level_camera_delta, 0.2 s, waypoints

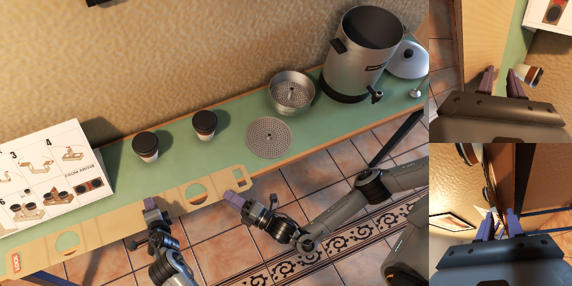R 29 1175 418, -84 -1 54, 0 100 0, 30. L -221 1148 380, -33 57 75, -23 -82 52, 30. Base. Camera 1177, -1 88 47, 100 1 0

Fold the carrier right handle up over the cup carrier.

R500501499500501500470 L502504499499500499501 B500500500
